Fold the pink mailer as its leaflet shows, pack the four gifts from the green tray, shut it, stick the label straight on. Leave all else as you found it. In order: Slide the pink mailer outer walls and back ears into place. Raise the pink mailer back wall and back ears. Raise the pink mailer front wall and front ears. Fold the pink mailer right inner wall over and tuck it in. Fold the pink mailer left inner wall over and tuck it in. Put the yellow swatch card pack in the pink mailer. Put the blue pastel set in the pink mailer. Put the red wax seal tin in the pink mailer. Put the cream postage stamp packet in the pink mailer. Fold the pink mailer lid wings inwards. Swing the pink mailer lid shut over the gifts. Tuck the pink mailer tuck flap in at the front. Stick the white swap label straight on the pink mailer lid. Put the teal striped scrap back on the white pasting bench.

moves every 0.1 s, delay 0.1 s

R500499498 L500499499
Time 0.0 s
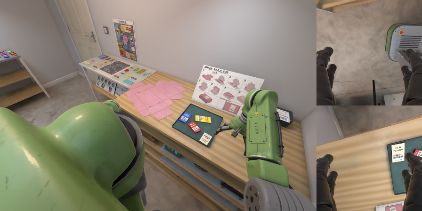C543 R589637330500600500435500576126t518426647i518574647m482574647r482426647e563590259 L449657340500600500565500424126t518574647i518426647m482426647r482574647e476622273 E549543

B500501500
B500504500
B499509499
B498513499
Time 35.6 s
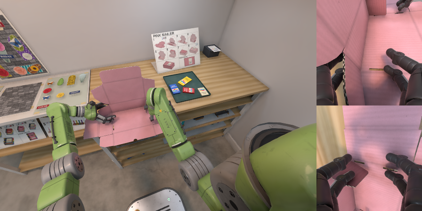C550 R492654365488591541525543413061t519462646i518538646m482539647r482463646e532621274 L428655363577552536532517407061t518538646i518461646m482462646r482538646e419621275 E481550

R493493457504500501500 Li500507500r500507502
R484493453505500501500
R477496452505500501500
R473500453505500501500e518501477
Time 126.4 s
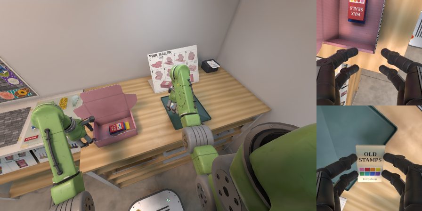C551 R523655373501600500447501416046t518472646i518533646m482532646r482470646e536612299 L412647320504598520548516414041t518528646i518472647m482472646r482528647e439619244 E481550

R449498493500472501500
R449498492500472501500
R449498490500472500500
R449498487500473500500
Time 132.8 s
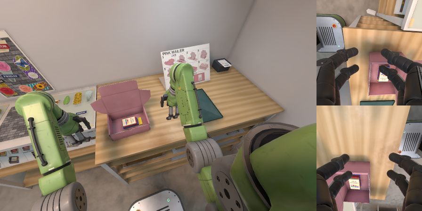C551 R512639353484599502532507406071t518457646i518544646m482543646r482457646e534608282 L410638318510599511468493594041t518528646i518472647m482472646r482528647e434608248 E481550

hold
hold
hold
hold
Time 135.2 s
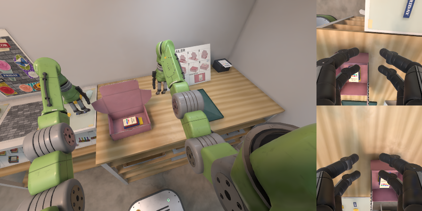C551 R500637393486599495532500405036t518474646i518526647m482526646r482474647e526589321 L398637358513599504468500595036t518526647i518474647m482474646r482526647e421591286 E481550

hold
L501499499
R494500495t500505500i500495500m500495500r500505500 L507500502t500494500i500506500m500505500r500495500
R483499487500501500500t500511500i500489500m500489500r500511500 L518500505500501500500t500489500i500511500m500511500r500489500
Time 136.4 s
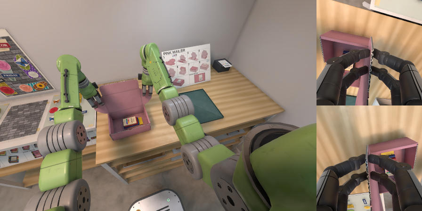C551 R482637385487599496508497400000t519491643i518504642m482507643r482494643e518593318 L416637364512599504448503586000t518509644i518496642m482493643r482506642e429590289 E481550

R500498487500540502500t500497502i500506504m500502502r500497502 L508499490502460498500t500508504i500485506m500489505r500512505
R500499485500543503500t500497501i500508503m500503501r500495501 L509500489502457497500t500508504i500484506m500488505r500513505
R499500486501545506500t500498501m500502501r500494503 L509500489504456496500t500503501i500495501m500493502r500504501
R496501487503546509500i500504501m500501500r500495502 L511501491507454495500t500499500i500502499r500499500
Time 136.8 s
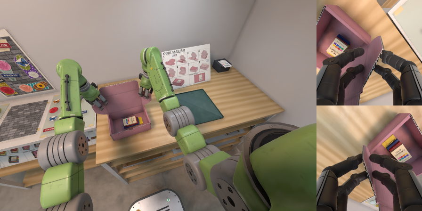C551 R481636381484599506450497413009t518485646i518510645m482513646r482491644e519602312 L418636361510599514409503541023t518520649i518482648m482481648r482518648e432593282 E481550

R494501486504548512500i500501500m500497499r500499500 L513502492510452493500t500497499m500500499r500497499
R493501487504548514500t500503499i500498500m500495498r500502499 L514501494512452491500t500495498m500502499
R492501489503546516500e501519488 L514501497512454489500t501494498e512521472
R492501492501541517500t500504498i500498499m500495498r500502499 L512500499512459488500t501494498m500503499
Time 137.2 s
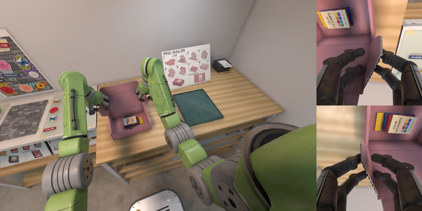C551 R478637377477594526407487465011t518484646i518511645m482514646r482489645e520618303 L423637359503594534404513473019t518520648i518484647m482481648r482516647e438600268 E481550

R493501494501533515500i500498499m500494498r500502499e502512490 L509500501509468489500t501494498m500504499e507517486
R495501496500522511500t500503499 L506500501505479491500t500495498
R497500498500512506500t500504499i500497499m500492497r500503499 L504500501503488494500t500495498m500503499
R499500499i500497499m500492497r500503499
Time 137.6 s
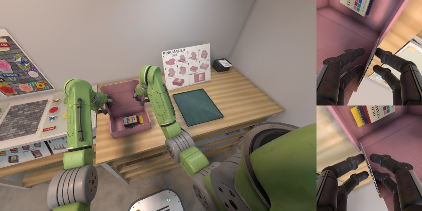C551 R475636376473589537405469506007t518486645i518509644m482513646r482491644e521624296 L427636360500589545426530440015t518516647i518485647m482484647r482516647e441606261 E481550

R501499499500501501500
R501499499t500502500i500500501m500494498r500500501 Lm500503499
Rt500501500i500502501m500496498r500498501
Rt500500501i500504501m500498499r500496501 Lm500504499
Rt500499500i500504501r500496501
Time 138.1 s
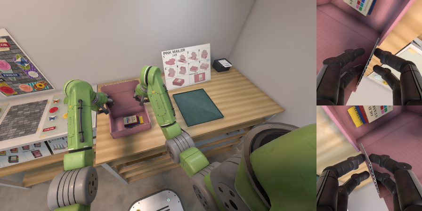C551 R475636375473589537406468508004t518487645i518507644m482512645r482493644e521624296 L427636360500589546428532438014t518515646i518485647m482483647r482516647e441607260 E481550

R501499498t500499500m500499500 L501498498
Ri500503501r500497501 Lm500505499
Ri500501501r500499501 L501498498
R501499499t500503500i500498500m500495498r500502500 Lt501497500
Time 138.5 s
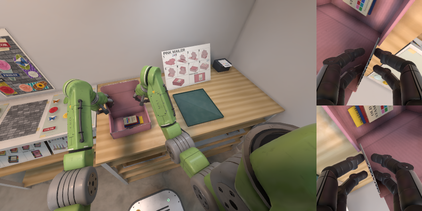C551 R475636375473589537406468508010t518485646i518511645m482514646r482489645e521624295 L427636360500589546428531438014t518515646i518485647m482484647r482516647e441607260 E481550

Ri500497499m500494498r500503499
hold
R502499499501493497500t500501500i500500499m500497499r500501500 L499498498499507503500t500502499i500496500m500500499r500504500
R505499501502476489500t500499500i500501501m500499500r500499501 L494498497495524510500t500508499i500491500m500494499r500508500
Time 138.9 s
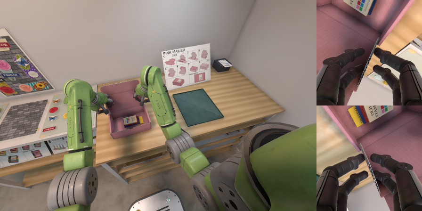C551 R476636375473589537405468508007t518486646i518509645m482514646r482490645e521624295 L427636360500589546428531439014t519515647i518485647m482485647r482516647e441607260 E481550

R508499503503463484500i500503501m500501500r500497501 L491499497493537515500t500509499i500492500m500492499r500508500e492498518
R507499504503462485500t500498500i500503501m500503500r500497500e500490507 L492500499493538514500t500507499m500492500e492497518
R505499503502466488500t500498499i500503500m500504500r500496500 L494500500494534511500t500504499
R505499503502467488500t500497499i500504500m500504500r500496500 L495499499494532510500t500501500
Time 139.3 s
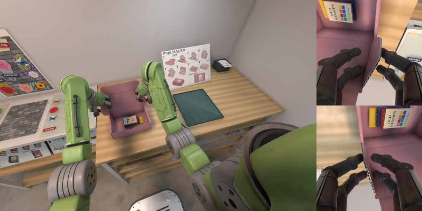C551 R478636376475592529408487464012t518484647i518512646m482514646r482488646e521620299 L424636359503593538404512476032t519524646i518477647m482478646r482523647e439606265 E481550

R508496501502467489500t500492500i500510501m500508501r500491501 L493496495495532510500t500499501
R516490496502468491500i500510501r500491501 L489491487496532509500
R525484491502470492500t500496500 L485484478497530507500
R534478485502474493500i500504500m500503500r500496500 L482478468498526506500
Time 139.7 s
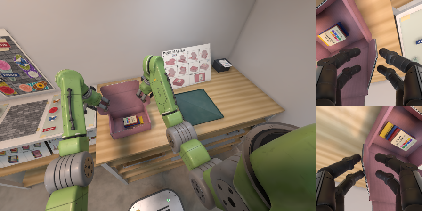C551 R482635376478596520435501424027t518477646i518520646m482521647r482480646e522613302 L421635357505596528403498524033t519525647i518476647m482476646r482524647e436603269 E481550

R536476489502478494500 L484482463498516504500
R528480509502483494500 L495497467500499501500e501511480
R518485528502485494500t500500501e502466519 L506513474502484498500e508527478
R511486536503483493500 L511523480503475497500e512530473
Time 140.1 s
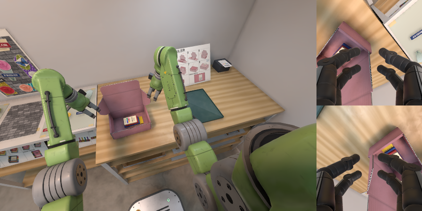C550 R495625375481597516464509407032t518476646i518524647m482524647r482477646e527604302 L415628344505596527411493544033t519524647i518476647m482476646r482524647e435602263 E481550

R507485537505482493500 L513524482504470497500
R503486536506481493500 L516526483504468496500
R497483534507480493500 L518525486505468496500
R488483532507479492500 L520528491504471497500
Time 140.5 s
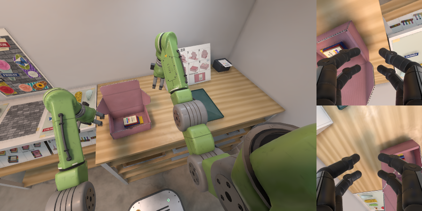C551 R499620391487598516492515402032t518476647i518524646m482524647r482476646e526590312 L420638335497594533400496504033t519524647i518476647m482476646r482524647e441614248 E481550

R478484529507480493500 L521530496503477498500
R468485524507482494500 L522531502502486499500
R468488516506486495500 L519526505
R481493507 L510514502
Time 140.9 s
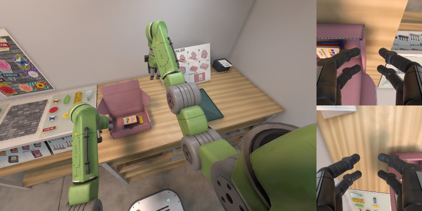C551 R491614404491598520523522405032t518476647i518524646m482524647r482476646e519579322 L429651334488593535405499470033t519524647i518476647m482476646r482524647e446621241 E481550

R494497500502498500500
hold
hold
R500499499
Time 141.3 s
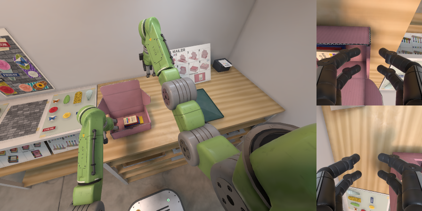C551 R486612405492597523530524407032t518476647i518524646m482524647r482476646e517577323 L431655335488593535405499469033t519524647i518476647m482476646r482524647e447622240 E481550

hold
L500500500
L500500500
hold
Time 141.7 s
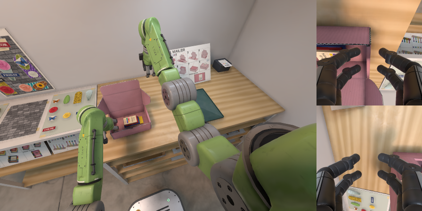C551 R486612406492597523529524407032t518476647i518524646m482524647r482476646e517577323 L431655335488593535405499469033t519524647i518476647m482476646r482524647e447622240 E481550

hold
R480496496500499500500 L501510505501499500500t499498500i500502500m500501500r500498500
R459494493500498499500 L500522510500498500500t499495500i500505500m500504500r500495500
R451493489 L498525511500498500500t500495500i500505500r500495500
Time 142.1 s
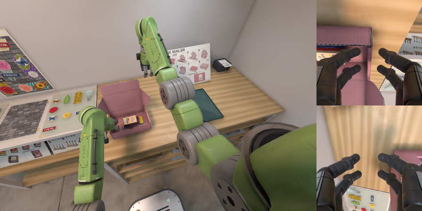C551 R480611405492597523530524408032t518476647i518524646m482524647r482476646e514576323 L431658337488593535405499469030t518523647i518477647m482476646r482523647e446623241 E481550

R453494484 L497522508t500495500i500505500m500504500r500495500
R456494481 L498516504t500495500i500505500m500504500r500494500
R460495480 L499510502t500495500i500505500m500504500r500495500
R467497478 Lt500495500i500506500m500504500r500494500
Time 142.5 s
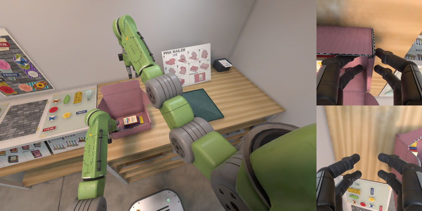C551 R463609400493597522531524408032t518476647i518524646m482524647r482476646e504572321 L431666340487593535405499467019t518517647i518482647m482481646r482518647e447625243 E481550

R472499476 Lt500495500i500506500m500504500r500494500
R472500474 Lt500495500i500506500m500504500r500494500
R471501473 Lt500500499i500506500m500504501r500494500
R472500473 Lt500501499i500501499m500504500r500499499
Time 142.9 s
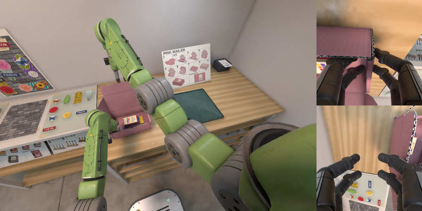C551 R447609389493597523531524408032t518476647i518524646m482524647r482476646e497572317 L430667341487593535405499467008t518512647i518488647m482486646r482511648e447626243 E481550

R477501475 L501500499m500505500
R489502478 Lm500503500
R501502479 Lt500494498i500512496m500509496r500487496
R508502479 Lt500488495i500521491m500518491r500478491
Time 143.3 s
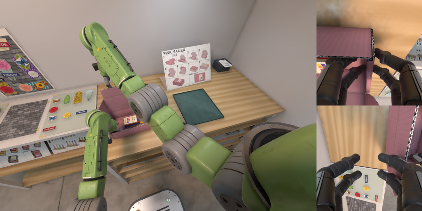C551 R439609380493597523531524408032t518476647i518524646m482524647r482476646e492574311 L431668341488593535405500467009t518513646i518488647m482489647r482512647e447626243 E481550

R510503477 Lt500483493i500526487m500524487r500472486
R511505472500500500500 Lt500485493
R512508468 Lr500474486
R511512469498500499500
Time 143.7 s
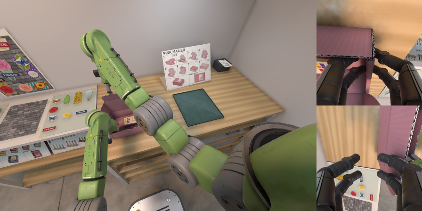C551 R443611368492597524531525408032t518476647i518524646m482523647r482476646e496582304 L431668340487593535405500467004t518511646i518491646m482490646r482509647e447626243 E481550

R510516473495500498500m500502500
R508520480494500497500m500503500
R506522487495500498500i500502501
R504523491i500503501m500505501
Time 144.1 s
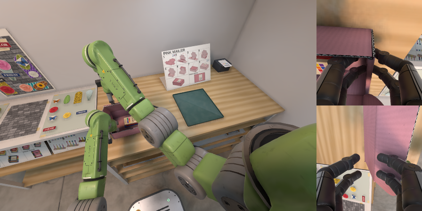C550 R446617358494598518531519407030t518476647i518522646m482521646r482476646e500587298 L431668341487593536405500467004t518510646i518491647m482489646r482509646e447626244 E481550

R503523494 Li500526486r500475487
R502525497i500506502m500508502
R501525500501499499500i500508503
R500524503499499499500i500511503m500511503
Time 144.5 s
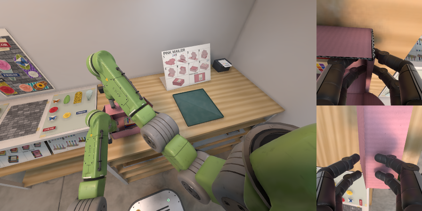C550 R446625357494598517531519407025t518476647i518517644m482520645r482476646e501593296 L430668341487593535405499467004t518510646i518491647m482489647r482509646e447626244 E481550

R499523506497500499500i500512504m500506502
R498519510495500499500i500509503m500499500
R498516511494500498500m500496499
R498512510495500498500i500499500m500495499
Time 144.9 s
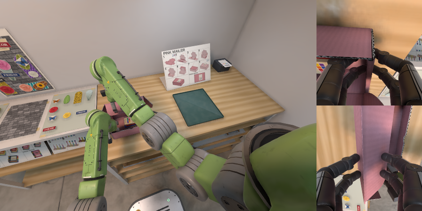C550 R446633359496599513532514406038t518476647i518530648m482528647r482476646e500595299 L430668341487593535406499467004t518510646i518491647m482489647r482509646e447626244 E481550

R499510507496500499500i500495499m500496500
R500507503i500494499m500496500
R501503501i500495499m500496500
Ri500495499r500501501
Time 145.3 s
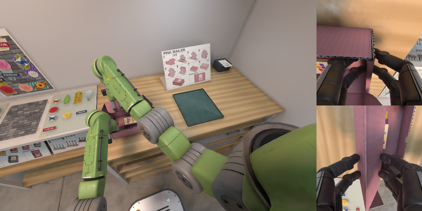C551 R445636362498600507532507406035t518476647i518527648m482525647r482475646e497593303 L431668341487593535405499467004t518510646i518491647m482489647r482509646e447626244 E481550

Rm500497500
Ri500496499
Rt500501499
Ri500496498r500503499
L502497499
hold
